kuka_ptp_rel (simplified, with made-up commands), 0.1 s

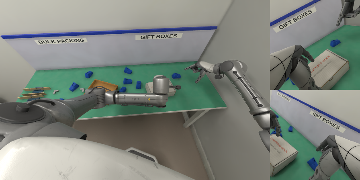R joints 44 38 -33 83 80 -53 -20, 747 -160 158, 4 31 -95, 63 73 26, 67, tips 9 -6 134, 16 108 136, 7 47 80, -11 43 71. L joints 38 21 -63 108 0 -95 95, 601 12 117, 14 -14 -98, -94 -33 -9, 60, tips 10 1 134, 16 -103 135, 7 -47 79, -11 -43 70. Torso joints 665. Base. Head 20 54. Camera 125 24 699, 55 20 -81, 34 -94 0

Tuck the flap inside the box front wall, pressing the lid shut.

R: PTP_REL {A1 0.01, A2 -0.01, A3 0.01, A4 -0.05, A5 0.03, A6 -0.01, A7 -0.04}
R: GRIP(67.5)
L: PTP_REL {A1 -0.63, A2 1.23, A3 -0.50, A4 3.31, A5 -1.95, A6 -2.03, A7 0.06}
L: GRIP(67.3)
